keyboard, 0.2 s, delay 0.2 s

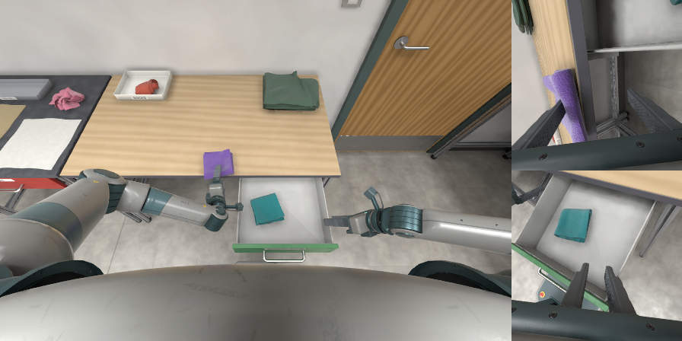R 274 749 220, -41 87 26, 89 32 33, 30. L -161 837 436, -8 51 85, 5 86 -51, 115. Base. Head 0 60. Camera 1609, 0 87 50, 100 0 0

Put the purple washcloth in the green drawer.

L> s2 i1 x6
